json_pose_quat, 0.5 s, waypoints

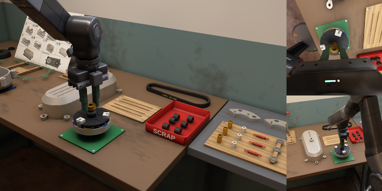R 491 -184 107, 0 0 -100, 77 -64 0, 31. Camera -243 -365 497, 90 3 -43, 4 -100 2
{"arm": {"position": [0.491, -0.184, 0.107], "rotation": [0.000, 0.905, 0.426, 0.000], "gripper": 0.031}}

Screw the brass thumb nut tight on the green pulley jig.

{"arm": {"position": [0.491, -0.185, 0.107], "rotation": [0.000, 0.992, 0.125, 0.000], "gripper": 0.046}}
